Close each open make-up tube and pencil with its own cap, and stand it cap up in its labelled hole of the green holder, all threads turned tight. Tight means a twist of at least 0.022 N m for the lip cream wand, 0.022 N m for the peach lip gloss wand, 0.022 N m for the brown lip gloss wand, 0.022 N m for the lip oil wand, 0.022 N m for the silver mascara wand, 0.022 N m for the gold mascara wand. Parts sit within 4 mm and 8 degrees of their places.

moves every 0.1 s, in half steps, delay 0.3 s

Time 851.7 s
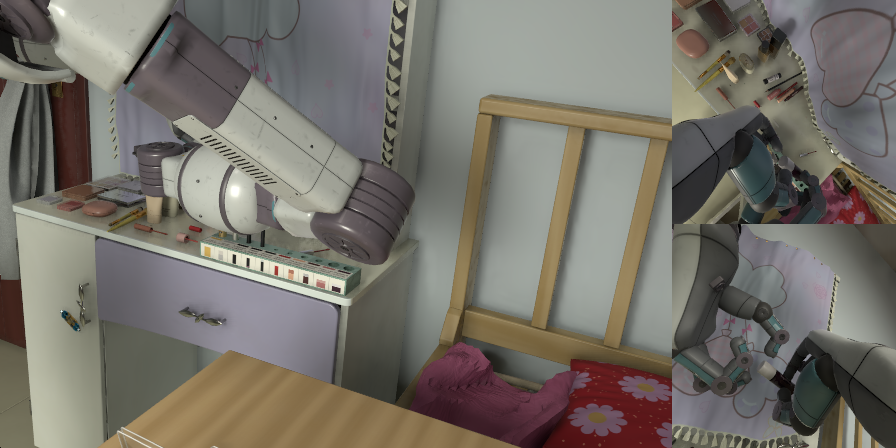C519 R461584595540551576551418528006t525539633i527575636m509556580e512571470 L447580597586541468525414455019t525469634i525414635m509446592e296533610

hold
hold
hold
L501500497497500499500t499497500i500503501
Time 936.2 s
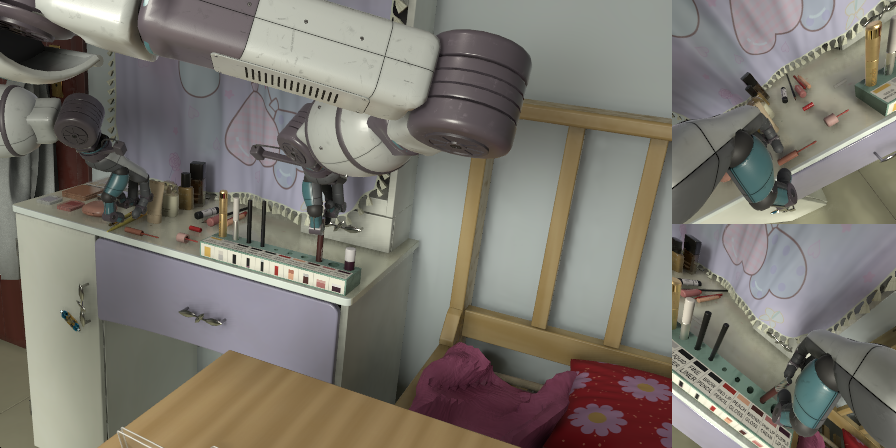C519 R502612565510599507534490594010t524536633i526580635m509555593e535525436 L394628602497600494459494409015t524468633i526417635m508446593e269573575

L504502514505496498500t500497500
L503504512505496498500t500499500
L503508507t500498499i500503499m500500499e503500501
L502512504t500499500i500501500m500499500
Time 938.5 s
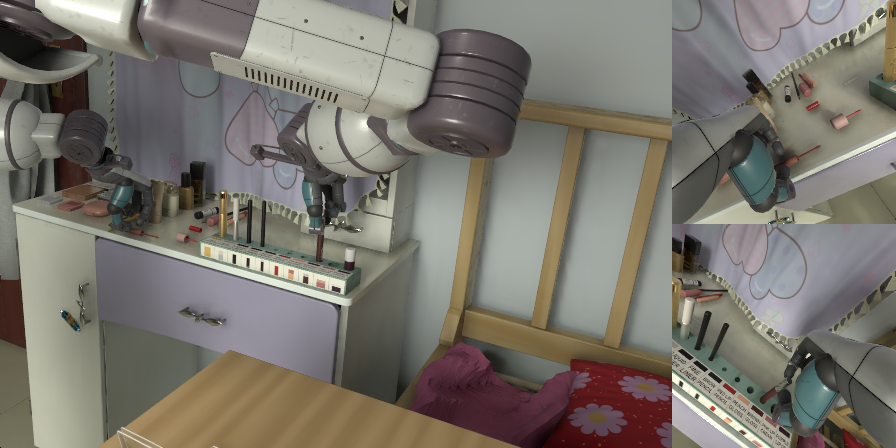C519 R502612565510599507534490594010t524536633i526580635m509555593e535525436 L396635607500600499462499407009t524463633i526421635m508446593e270576573

L499508498
L500506500
L500506500
L500504500
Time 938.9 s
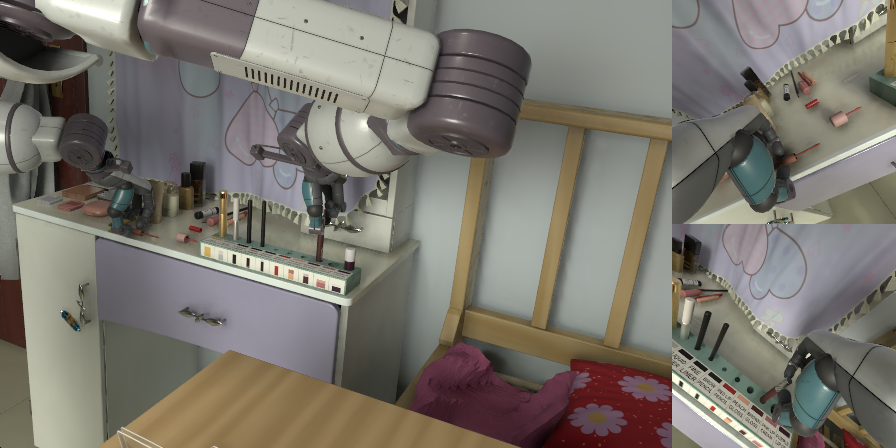C519 R502612565510599507534490594010t524536633i526580635m509555593e535525436 L396637607500600500462500407009t524463633i526421635m508446593e270577573

L500504500
hold
hold
hold
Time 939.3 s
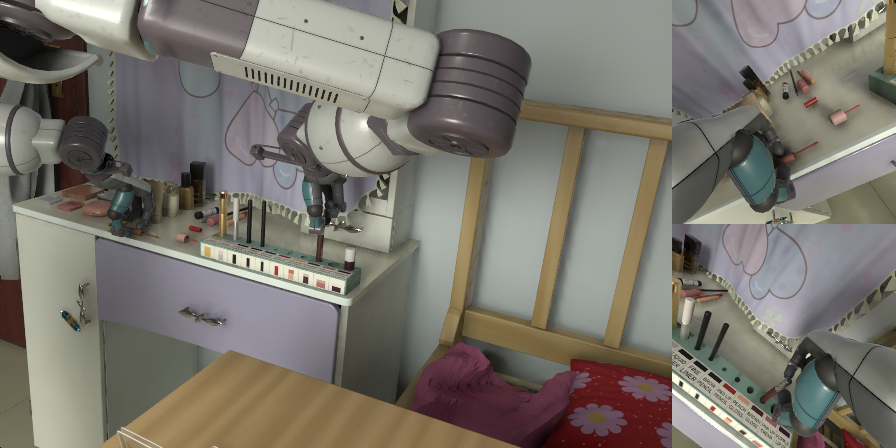C519 R502612565510599507534490594010t524536633i526580635m509555593e535525436 L396638606500600500462500407009t524463633i526421635m508446593e270577572

Lt500497500i500503500
Lt500495500i500504500
Li501504500
Lt500497500i501504500
Lt500498500i501504500
Lt500498500i500504500
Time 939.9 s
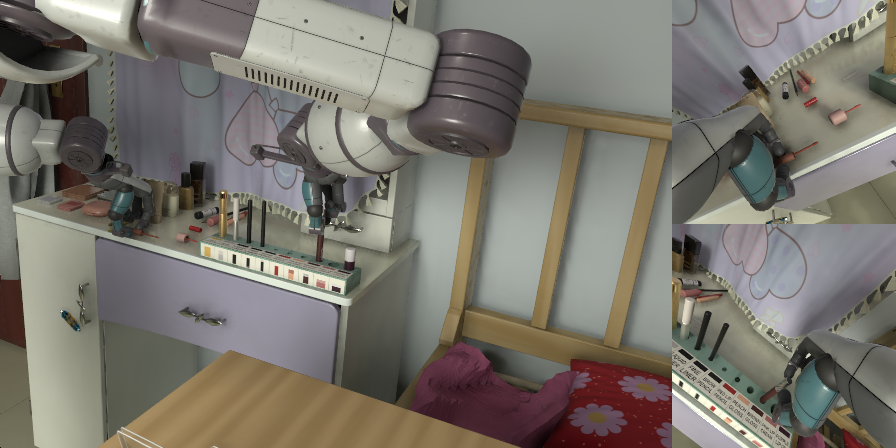C519 R502612565510599507534490594010t524536633i526580635m509555593e535525436 L396638607500600500462500407004t524460633i526424635m508446593e270578572

Lt500497500i500504500
Lt500500499i500501499m500500499
L500502500t501496498i501503498m500500497
L500504500t501493496i501506496m500501496
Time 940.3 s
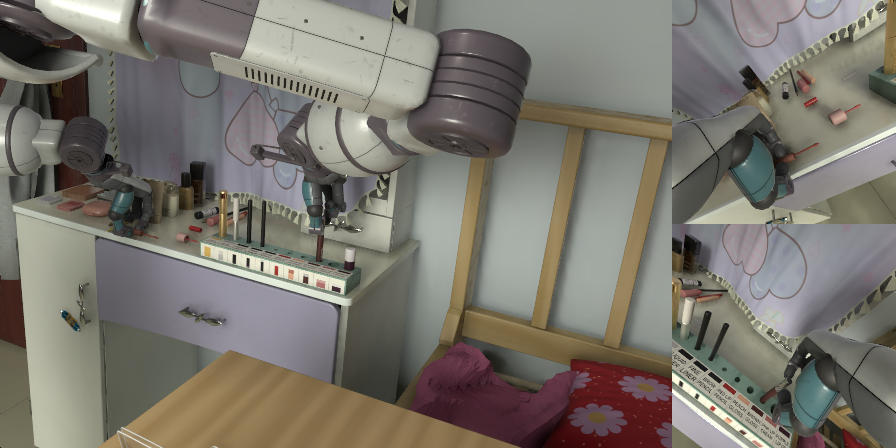C519 R502612565510599507534490594010t524536633i526580635m509555593e535525436 L396638607500600500462500407001t524458633i527428635m508446593e270578572

L500504500m500500496
Lt501493497i501507497m500500496
L500504500m500500496
Lm500500496
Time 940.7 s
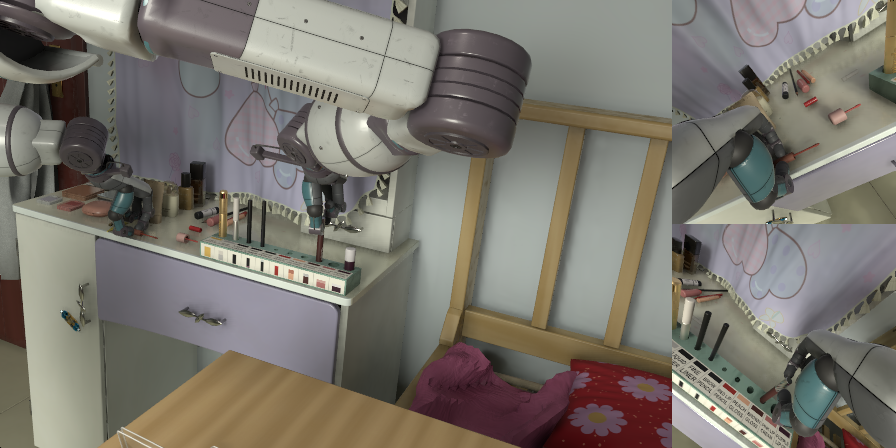C519 R502612565510599507534490594010t524536633i526580635m509555593e535525436 L396638607500600500462500407000t524457632i527429634m509446591e270578572

Lm500500496
L500502500m500500496
hold
Lm500500496
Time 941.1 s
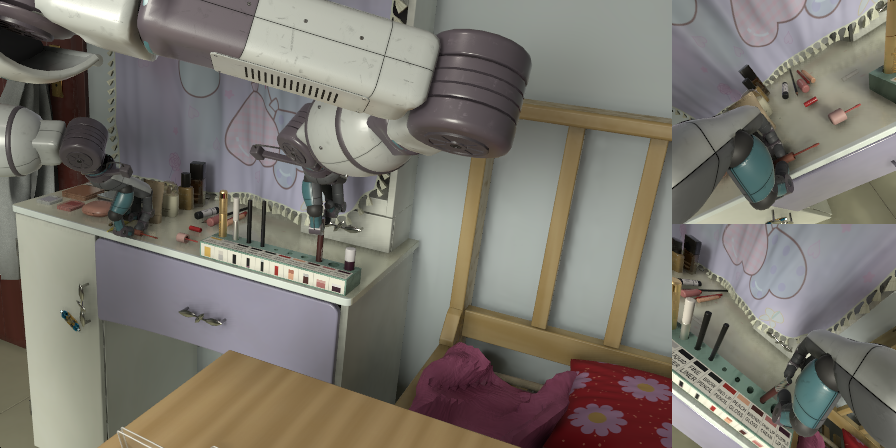C519 R502612565510599507534490594010t524536633i526580635m509555593e535525436 L396638607500600500462500407000t524457632i527429634m509446585e270578572

hold
hold
R500492500t499496500i499504500 L497494499502500499500m500498499
R500482500t500493500i499508500 L495480498504502500500
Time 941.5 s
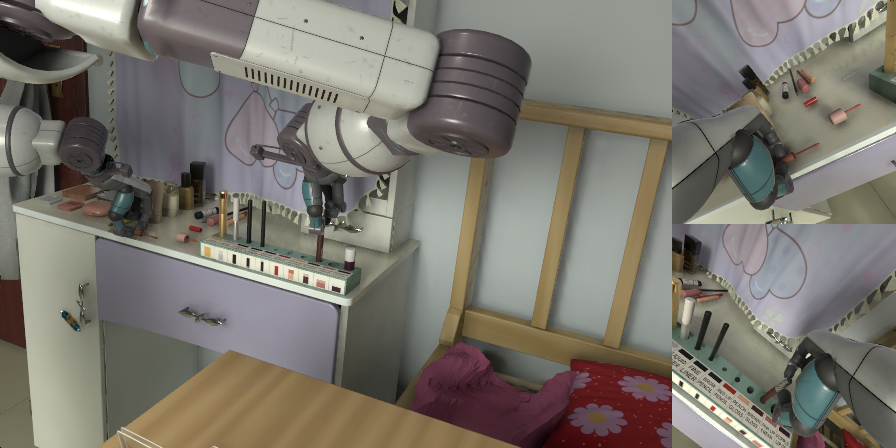C519 R502612565510599507534490594010t524536633i526580635m509555593e535525436 L396638607500600500462500407000t524457632i527430634m509446581e270578572

R499466503t500490502i499510500 L485454496511502500500
R496456506500504500500t500489503i498511503 L476430495516504497500
R487456521503514501500t496489508i497511508 L463416495525508498500
R475466537503526501500t496489513i497511513 L453414497533510496500e436442498
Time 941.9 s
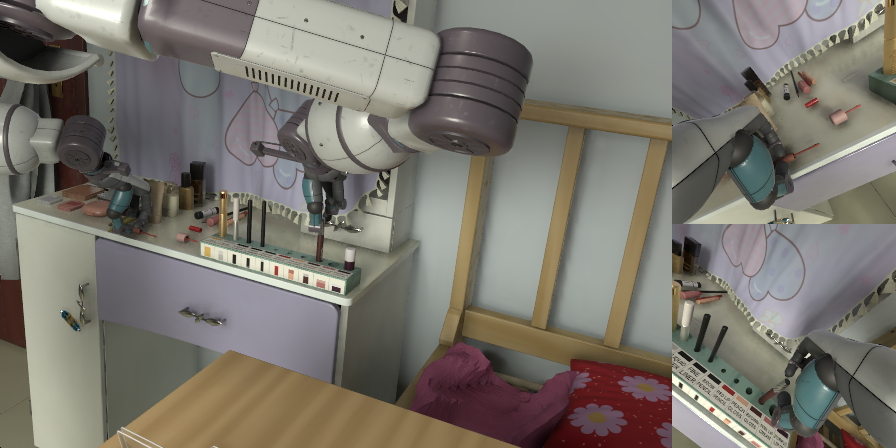C519 R502609565510599507534490594018t524532633i525585635m509555593e536524436 L395636606500600502462501408000t524457632i527430634m509444579e270577572

R459482560504540500500t497492513i498507512 L451422502538510496500e432438495
R451488577506552499500i499504507e486542635 L452428510540510497500
R443494584507560501500t500498503i500501503e473550656 L458432519540510497500
R444496586507562501500t501497501e460554662 L462434523539512500500
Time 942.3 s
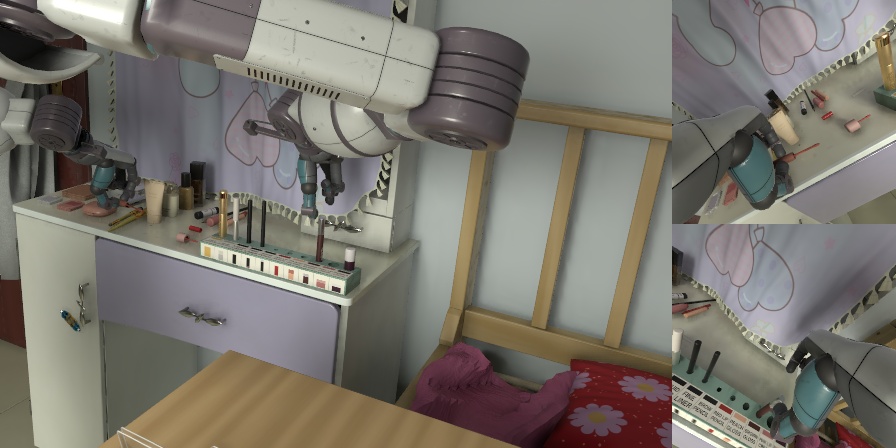C519 R499602570510599507545489589039t521518644i522600646m509555593e536524440 L388619606503598520457520412000t524457632i527430634m509444579e260569572

R442502587506560499500t500499501e445558662 L468436532539510500500
R442510587506560499500t501500500e433558659 L471442539539510500500
R442514587508562499500e421558653 L477446547541510499500
R442520587508562499500e410560643 L480450555542510501500
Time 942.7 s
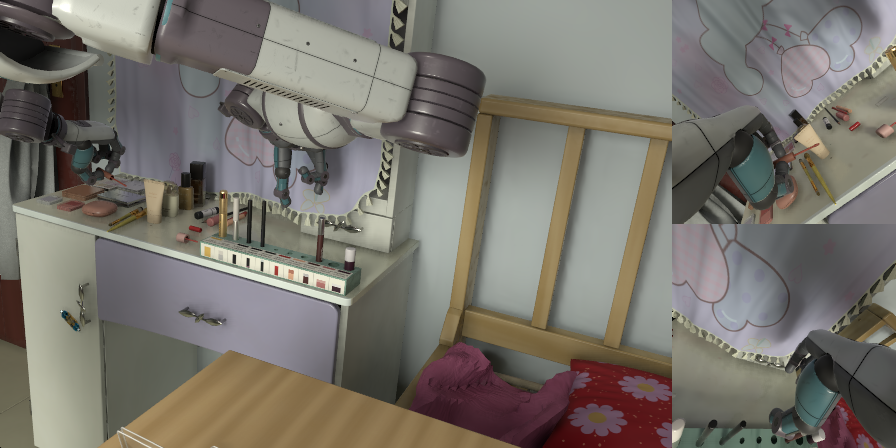C519 R488600586511599508576486563044t521514650i522602651m509555593e531533468 L380605611506589546451543424000t524457632i527430634m509444579e249557570

R442526587509560500500t500499500e398558635 L485454564542508501500
R442532587509560500500e389554624 L490458570540508502500
R441540585509560500500e389522626 L494464570538506501500
R441544585509560500500e394482630 L498470569534506502500
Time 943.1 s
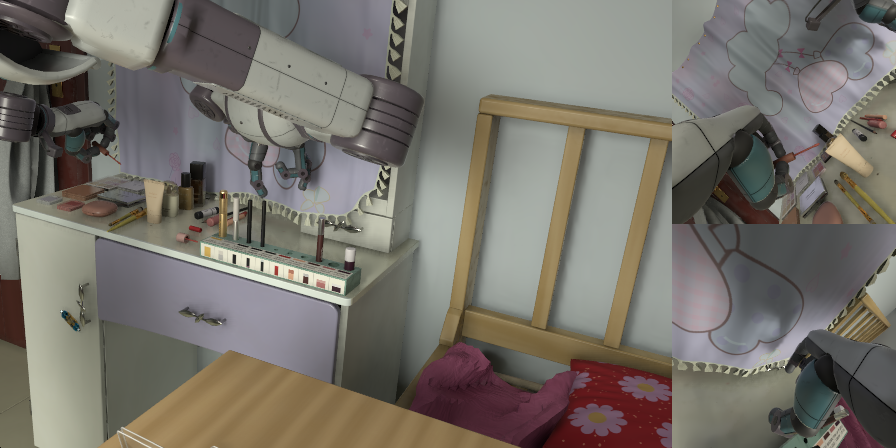C519 R478602601514599508594484531043t522515650i522602651m509555593e516545497 L376594620509575566447560440000t524457632i527430634m509444579e242548570

R446548585511560500500e390470623 L499480553525504502500
R450556579511556500500e382494603 L500488535516504502500
R458560563509544500500e389518571 L501494517509502500500
R468558542507532501500e408526545
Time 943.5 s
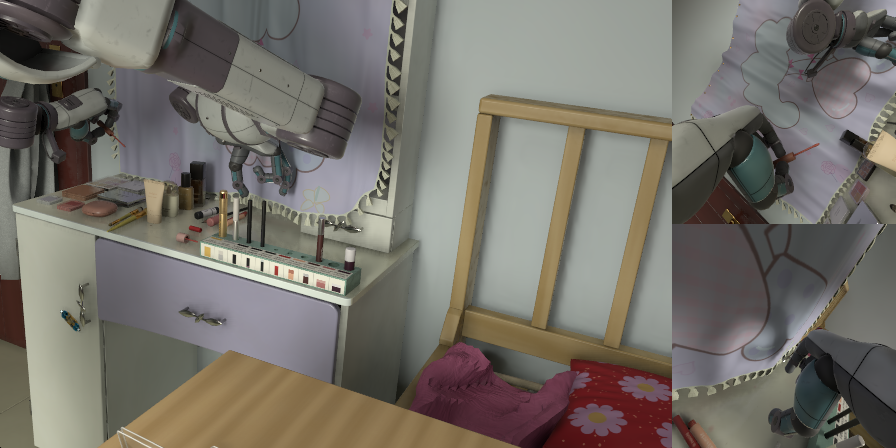C519 R467610618516598508598485489044t521514650i522602651m509555593e495549522 L375586635511556582444572459000t524457632i527430634m509444579e241545570

R484542523504516500500e444520523
R495528509502506499500
hold
hold
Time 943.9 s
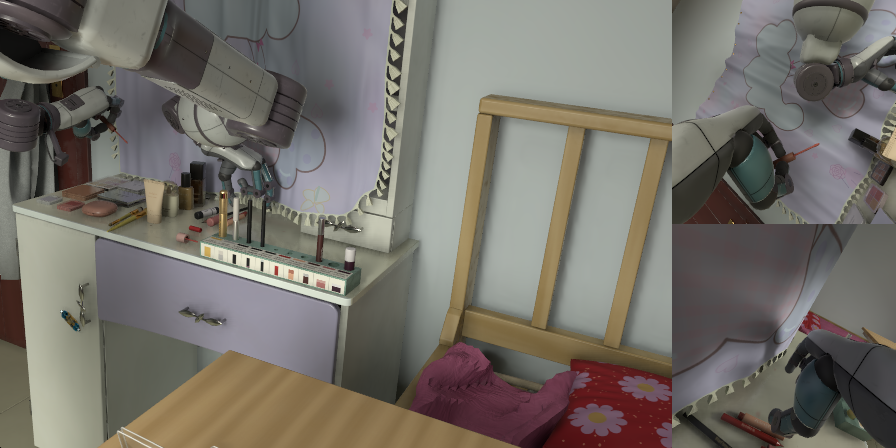C519 R458622632518598508589487456044t521514650i522602651m509555593e473550538 L375584640512549586443574466000t524457632i527430634m509444579e242545570

R500500500
hold
hold
R498502501500498500500
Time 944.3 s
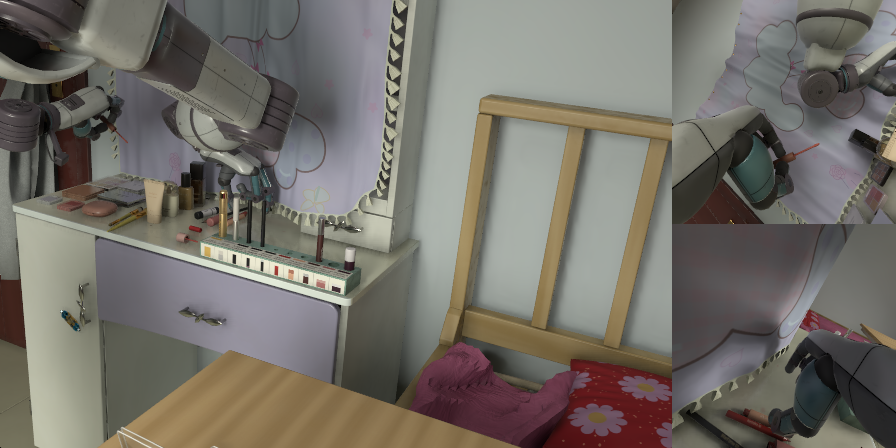C519 R458624632519598508588487455044t521514650i522602651m509555593e470552540 L375584640512549586443574466000t524457632i527430634m509444579e242545570

R498504501501494502500
R496508502501494502500
R498510501500496500500
R498510501
R500510500
R500510500
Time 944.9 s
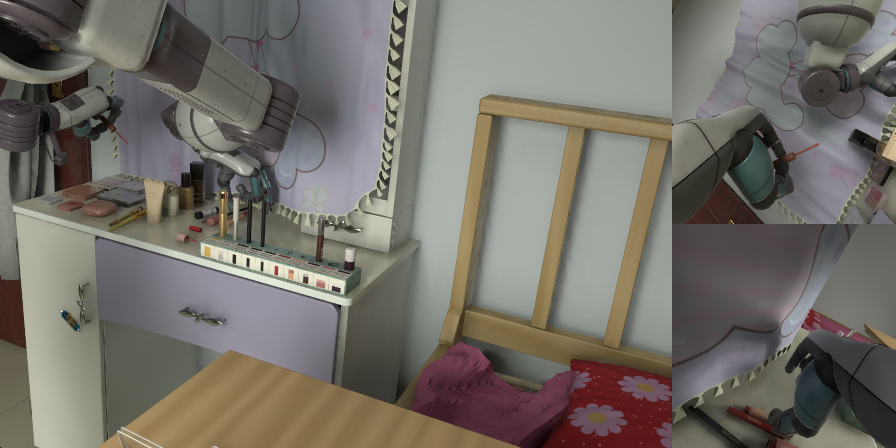C519 R457625633518598509590488457044t521514650i522602651m509555593e470552539 L375584640512549586443574466000t524457632i527430634m509444579e242545570

R500510500
R500508500
R500508500
R500506500
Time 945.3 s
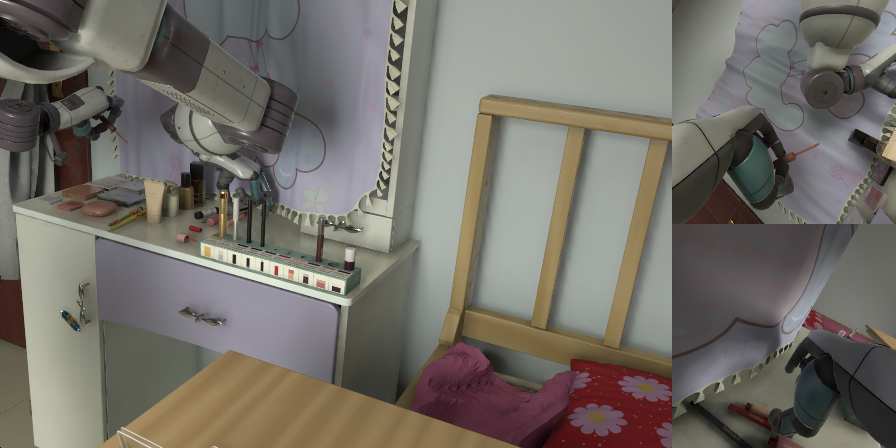C519 R457627633518598509590487458044t521514650i522602651m509555593e469553539 L375584640512549586443574466000t524457632i527430634m509444579e242545570

R500506500
hold
R500506500
Rt502501500
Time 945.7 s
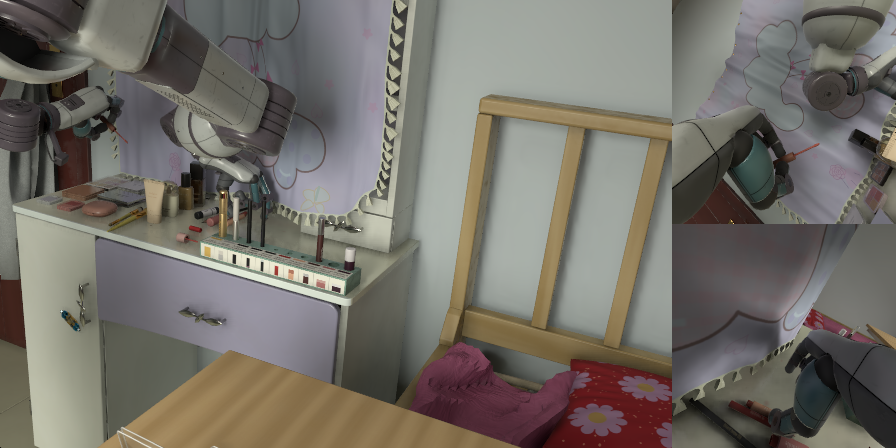C519 R457629633518598509590487458044t521514650i522602651m509555593e469554539 L375584640512549586443574466000t524457632i527430634m509444579e242545570

hold
R500500500t501500500
Rt498501499
Rt501500499
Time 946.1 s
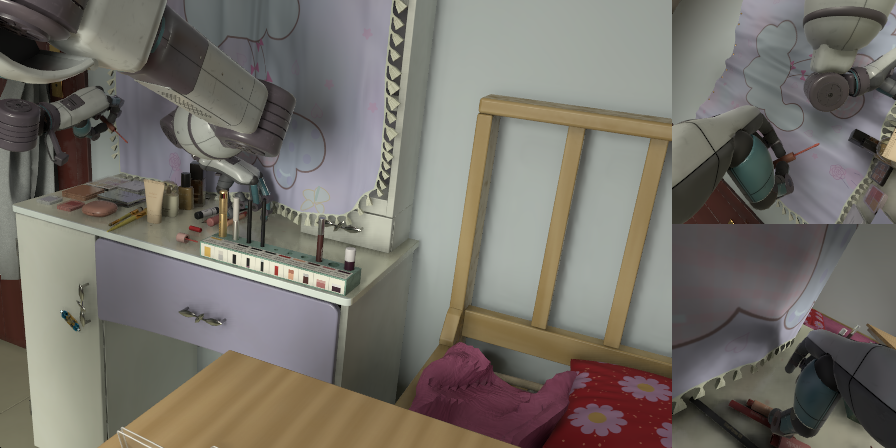C519 R457630633518598509590487458044t522514650i522602651m509555593e468554539 L375584640512549586443574466000t524457632i527430634m509444579e242545570

Rt500501499
Rt498500499
Rt498499501
R502500499
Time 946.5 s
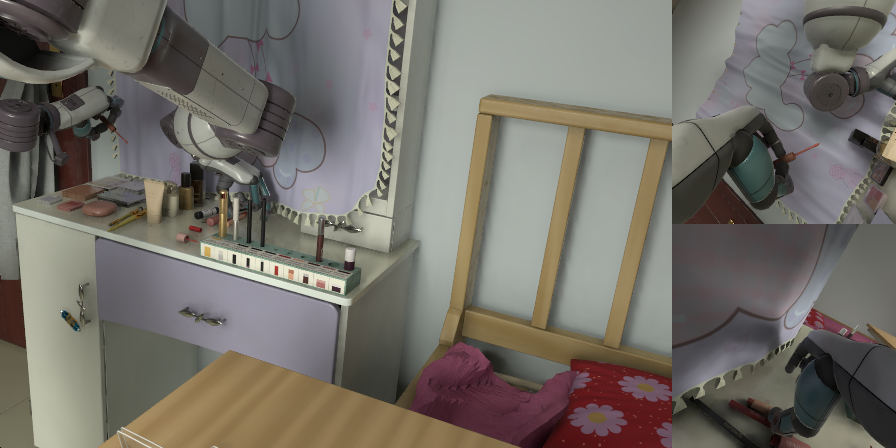C519 R457630633518598509590488458043t522515649i522602651m509555593e468555539 L375584640512549586443574466000t524457632i527430634m509444579e242545570

R504500498
R507500497t499500500
R511502495t498500500
R516502493
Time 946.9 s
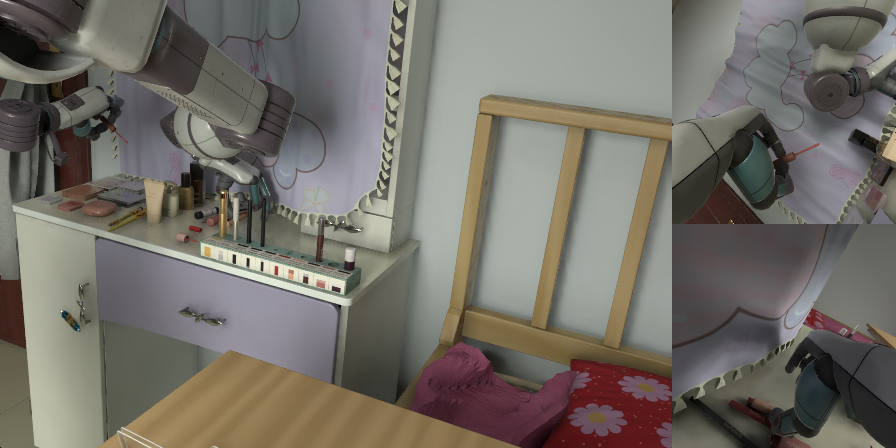C519 R457630633518598509590487458043t521515649i522602651m509555593e468554539 L375584640512549586443574466000t524457632i527430634m509444579e242545570

R519502489t498500500
R523502488t498500500
R527502486t498501499
R527502488
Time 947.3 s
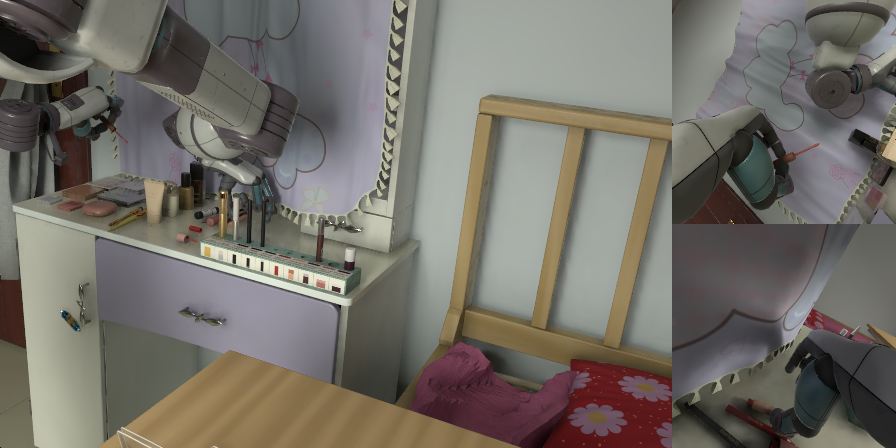C519 R459630632518598509590487458043t520515650i522602651m509555593e470555538 L375584640512549586443574466000t524457632i527430634m509444579e242545570

R527502486t499502499
R523500488t500503499
R521500488t501504498
R516500493t502502500
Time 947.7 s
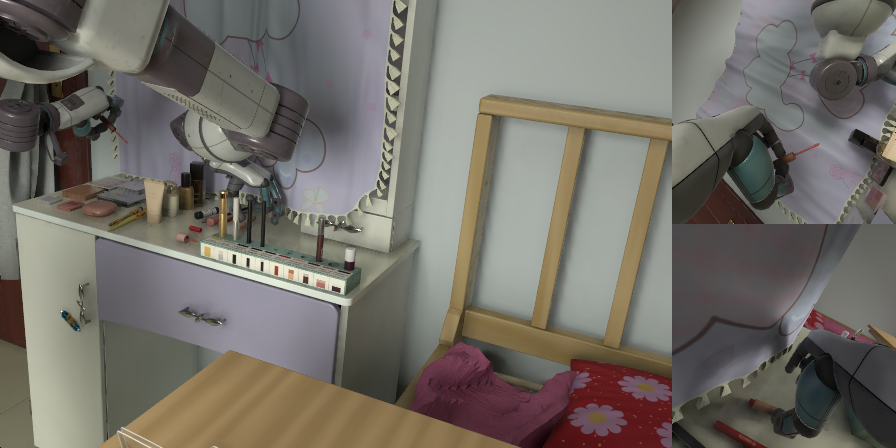C519 R463630630518598509590488458043t518515649i522602651m509555593e475555535 L375584640512549586443574466000t524457632i527430634m509444579e242545570

R511500495t503498501
R504500498t503497502
R502500499t500497501
Rt499498501
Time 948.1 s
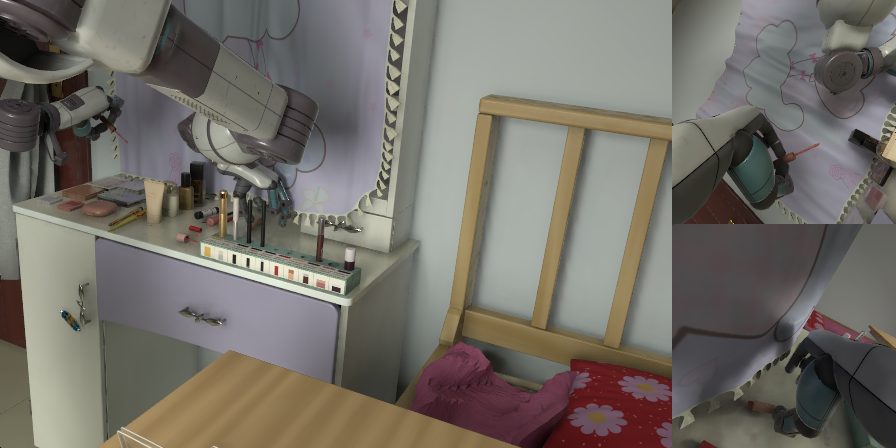C519 R469630627518598509590487458039t518519647i522602651m509555593e478555532 L375584640512549586443574466000t524457632i527430634m509444579e242545570

R500496500t499498501e503492503
R500492500
R501490502t499499500
R500494500t500499500
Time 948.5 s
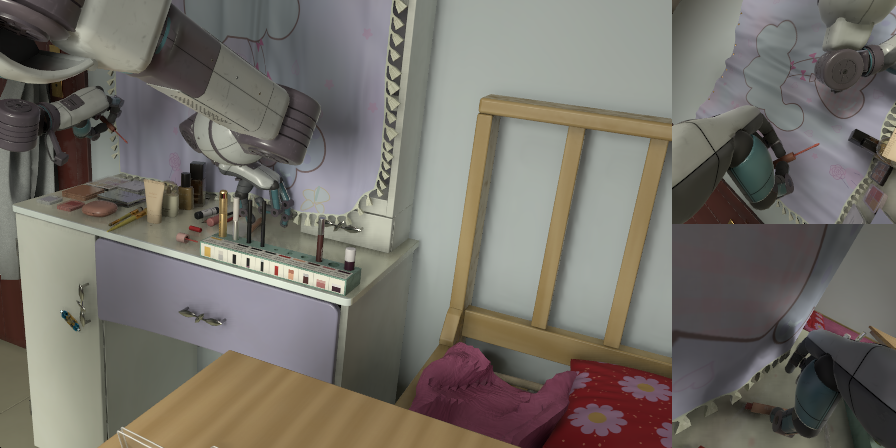C519 R469630627518598509590487458042t520515649i522602651m509555593e479555532 L375584640512549586443574466000t524457632i527430634m509444579e242545570

R500496500
hold
hold
hold
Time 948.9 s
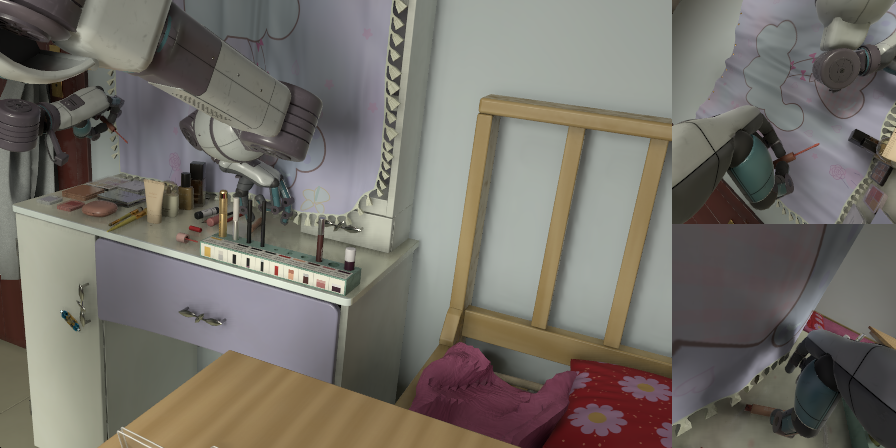C519 R469628627518598509590487458044t519514650i522602651m509555593e480554532 L375584640512549586443574466000t524457632i527430634m509444579e242545570

R498500501t502503497i500497496
R496500502501498502500t504507489i502494490
R492500501500494504500t504511484i502492485
R490500502501492506500t503511487i503491489
R486498504501492508500t501511493i502491494
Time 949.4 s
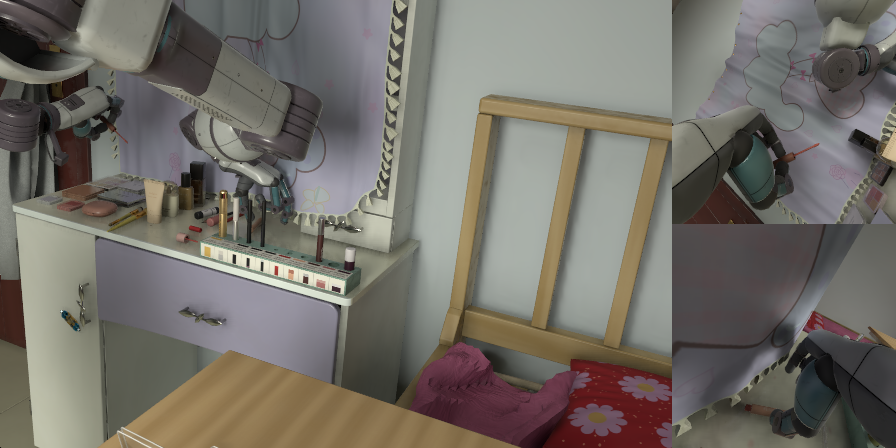C519 R469628627518598509590487458044t519513650i522602651m509555593e480554532 L375584640512549586443574466000t524457632i527430634m509444579e242545570

R486498504501492508500t500509498i501490499
R486498504500490509500t500506499i501494499
R486498504500490509500i500495500
R487498506501490508500i501495500
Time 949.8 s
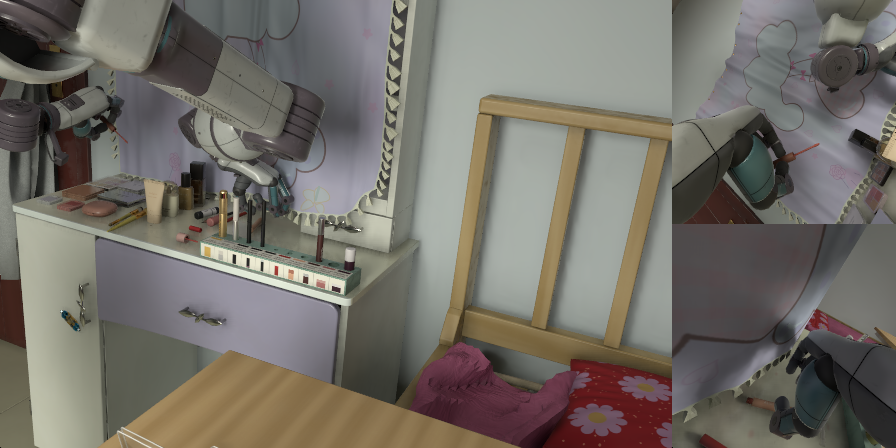C519 R467628627515598510592490462026t524526635i525591636m509555593e481554531 L375584640512549586443574466000t524457632i527430634m509444579e242545570

R486500504501492508500
R488502503501492506500t500502500
R490506502500494504500t500503500
R495510502501496502500t500502500
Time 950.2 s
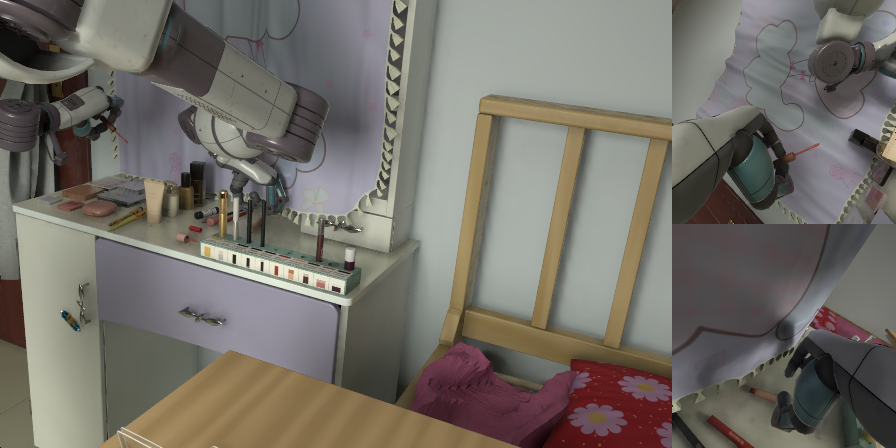C519 R464628628508599511595496468015t524533633i526582635m509555593e483554530 L375584640512549586443574466000t524457632i527430634m509444579e242545570

R498514501501498502500t500501499i500498499m500500499
R500512500t499500500i499500500m500499500
R500512500t500501500i500499500
R500510500i500501500m500500501e499498503
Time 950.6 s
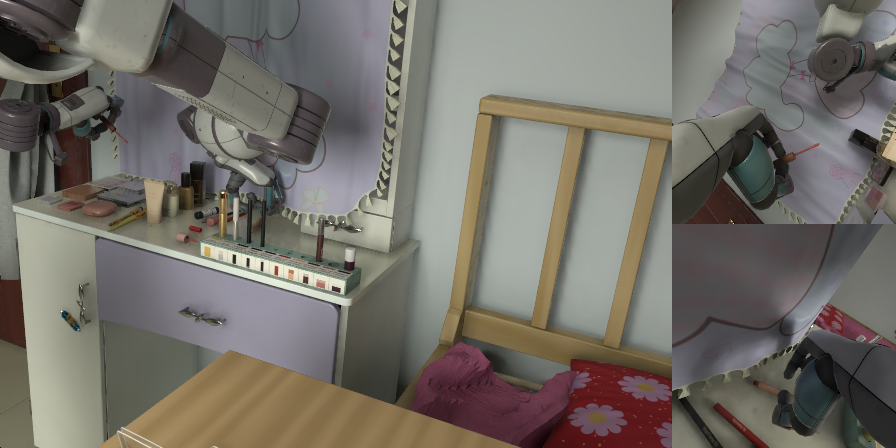C519 R462629629504599511596500472011t524535633i526579635m509555593e483554530 L375584640512549586443574466000t524457632i527430634m509444579e242545570

hold
R500502500t500501500i500501500
hold
hold
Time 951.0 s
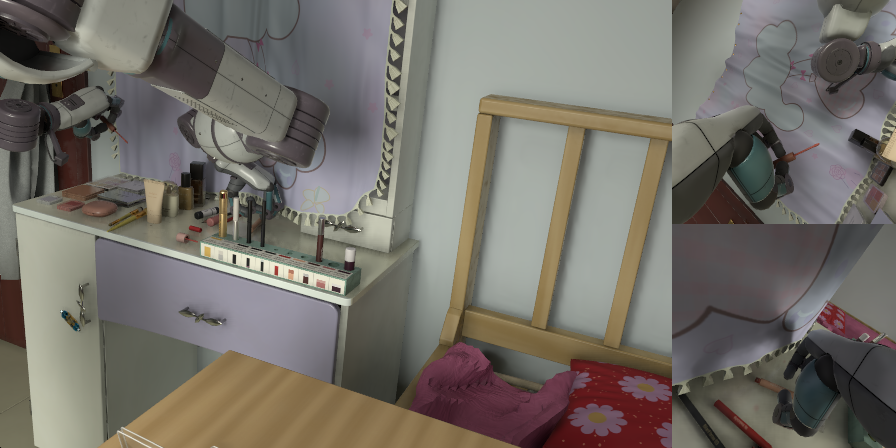C519 R462631629503599512596500473009t524536633i526578635m509554593e483555529 L375584640512549586443574466000t524457632i527430634m509444579e242545570

hold
R500504500
R500508500
R500510500
R500508500
R500510500
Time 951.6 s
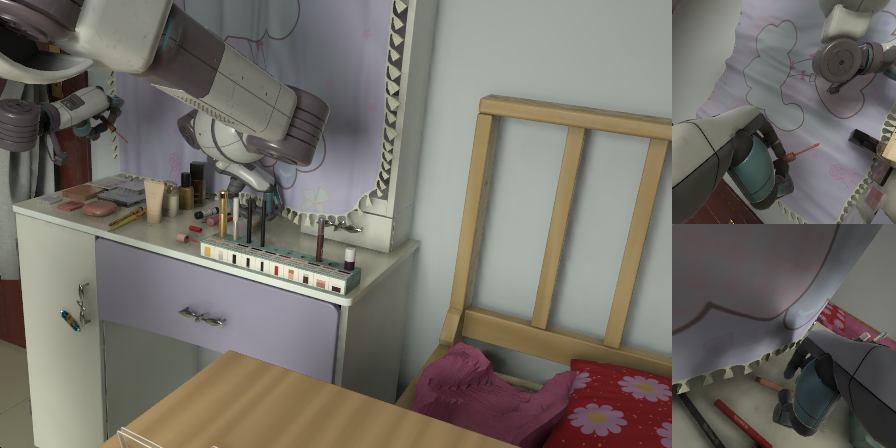C519 R462632629503599512596500473009t524537633i526579635m509554593e483555530 L375584640512549586443574466000t524457632i527430634m509444579e242545570

R500510500
R500510500
R498510501
R498510501
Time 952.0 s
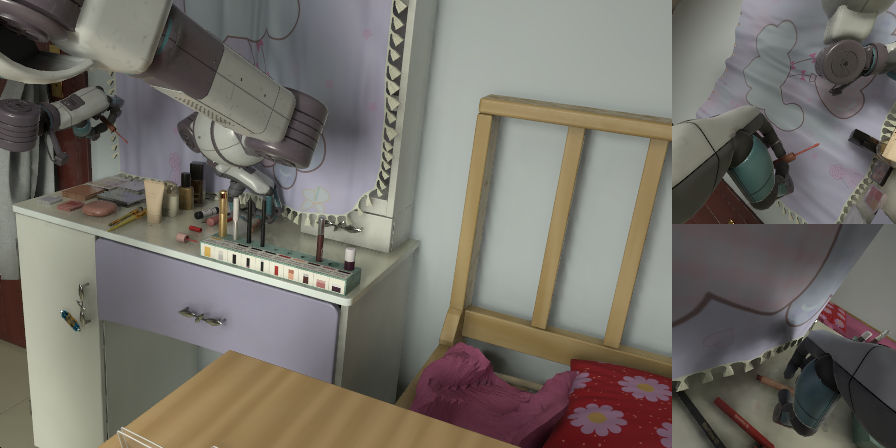C519 R462634629503599512596500473009t524537633i526579635m509554593e482556529 L375584640512549586443574466000t524457632i527430634m509444579e242545570

R500508500
R500506500
R500506500
R500506500
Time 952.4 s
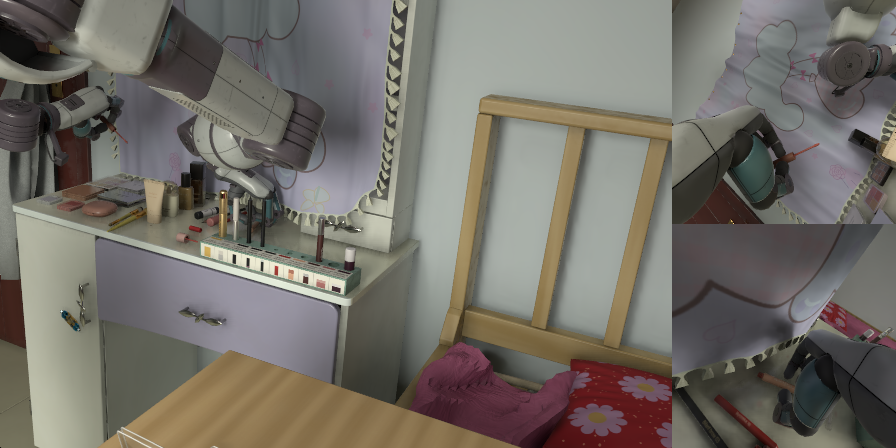C519 R462636629503599512596500473009t524537633i526579635m509554593e481557530 L375584640512549586443574466000t524457632i527430634m509444579e242545570

hold
hold
hold
Rt500501500i500499500
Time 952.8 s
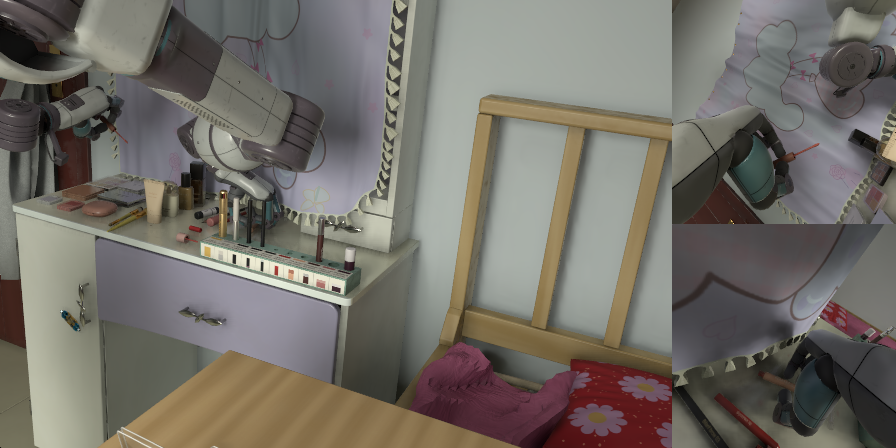C519 R462637629503599512596500473009t524537633i526579635m509554593e481558529 L375584640512549586443574466000t524457632i527430634m509444579e242545570

Rt500505500i500495500
hold
Ri501495500
Rt500503500i501495500
Ri501495500
Rt500503500i500495500
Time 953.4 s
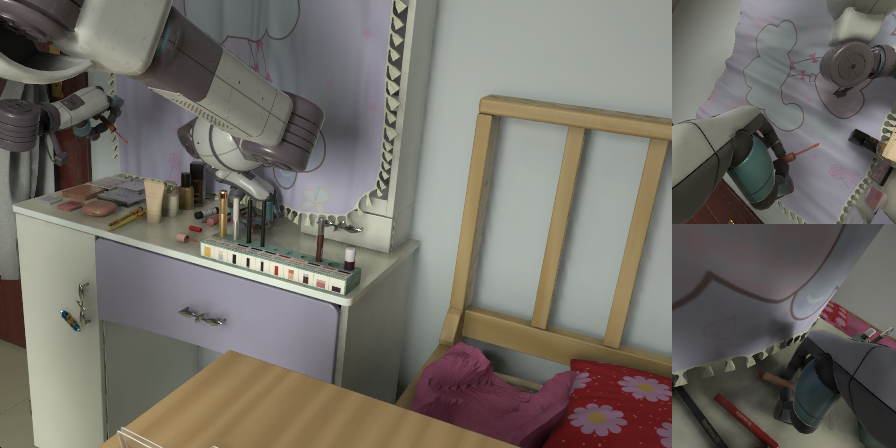C519 R462637629503599512596500473004t524541633i527575635m509554593e481558529 L375584640512549586443574466000t524457632i527430634m509444579e242545570

R500502500t500501499i500498499m500500499
Rt501504497i501496497m500499496
R500504500t501507496i501494496
Rm500499496
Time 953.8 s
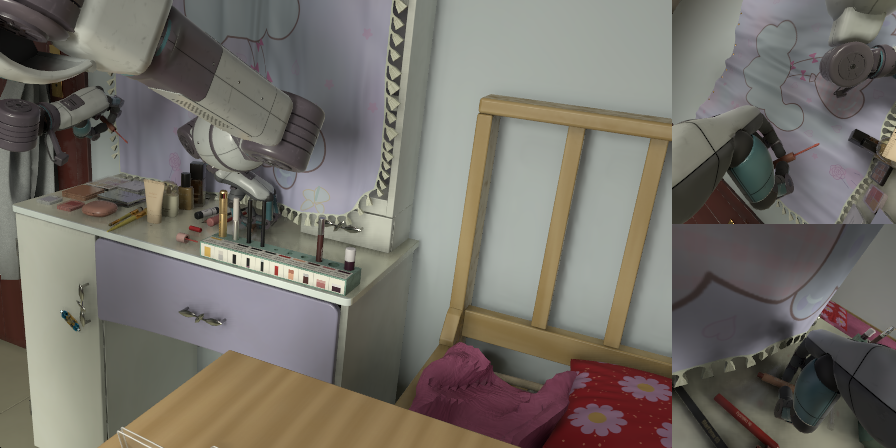C519 R462637629503599512596500473000t524543634i527571636m509554593e481558529 L375584640512549586443574466000t524457632i527430634m509444579e242545570

Rt501508497i501493497m500500496
Rm500500496
R500502500m500500496
Rm500500496
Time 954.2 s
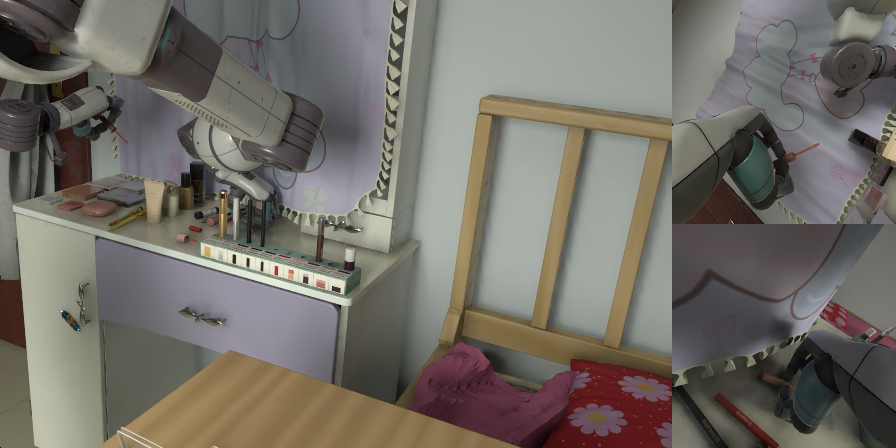C519 R462637629503599512596500473000t524544632i527570634m509554589e481558529 L375584640512549586443574466000t524457632i527430634m509444579e242545570

hold
Rm500500496
hold
hold
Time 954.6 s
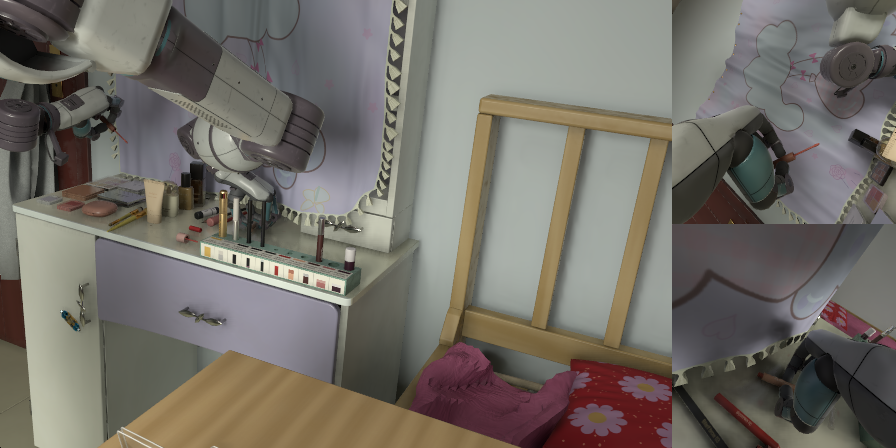C519 R462637629503599512596500473000t524544632i527570635m509554584e481558529 L375584640512549586443574466000t524457632i527430634m509444579e242545570

R502494499500498500500m500501498 L511500495
R501482497501496502500 L528500490
R505458491500490504500 L554500478
R508440483501482506500i501492497m500501499 L576498469499500498500
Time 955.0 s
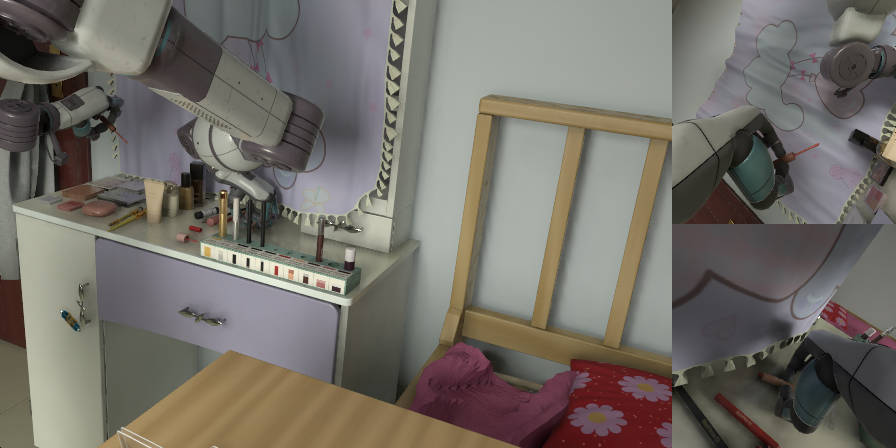C519 R462637629503599512596500473000t524544632i527570635m509554581e481558529 L375584640512549586443574466000t524457632i527430634m509444579e242545570

R513432475502472510500e574464459 L594498460e572588510
R514436468503466512500e581462446 L606498457497502499500e586590512
R518440466504462514500e584462439 L608498457499502498500e594590511
R517450464505460515500e579468432 L608500457498502496500e601588506
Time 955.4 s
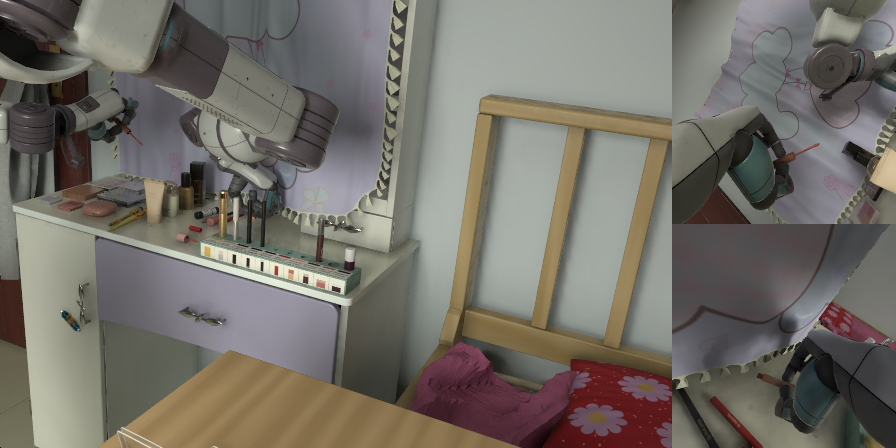C519 R462630627500599512598502479000t524544632i527570635m509555579e487555526 L384584636512549586443575466000t524457632i527430634m509444579e248555571

R517454464505460515500 L606500457498500496500e605582504
R517454464506460515500 L608496458e610574501
R517460464508462514500 L608500457497502499500e611570499
R517462464511462515500 L608500457497502497500e612562496
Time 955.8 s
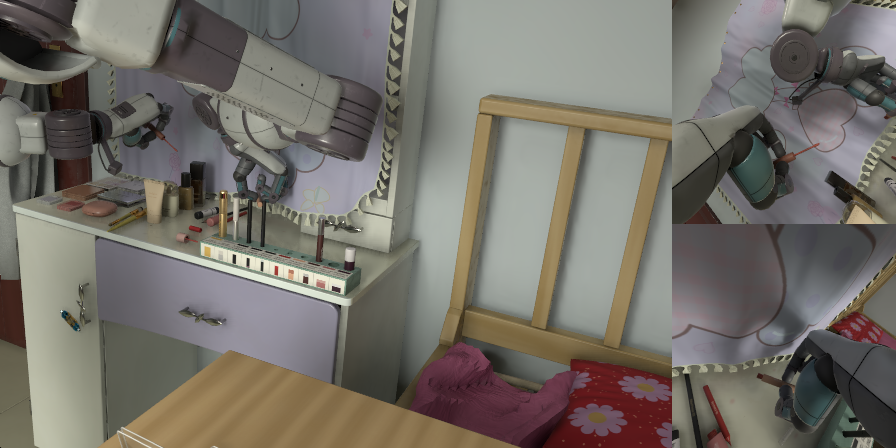C519 R465617620487598514599512508000t524544633i527569635m509556579e503548515 L408584627514550585444575465000t524457632i527430634m509444579e266574573

R517468464511462515500 L608500457e615556493
R518468466514462516500 L605500456e613548489
R517476464514462516500 L591508459499502498500e597538487
R517480464515462515500 L571512468e575528486
